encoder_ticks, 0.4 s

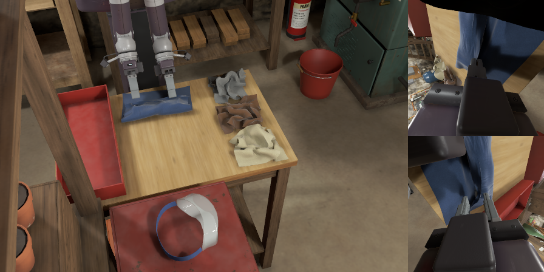R joints -33 26 84 76 -150 46 94, 383 -75 847, 65 -1 -76, 76 1 65, 35. L joints -37 34 86 65 -146 50 94, 397 56 829, 72 0 -69, -69 0 -72, 2. Torso joints 811. Base. Camera 1568 -89 1874, -66 15 -74, 25 97 -3
1672,2344,3006,2915,340,2572,3118,35,1629,2433,3025,2792,386,2620,3120,2,811,0,0,2048

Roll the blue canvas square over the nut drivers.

1732,2262,2923,2999,330,2381,3052,55,1628,2433,3025,2792,387,2620,3120,2,811,0,0,2048
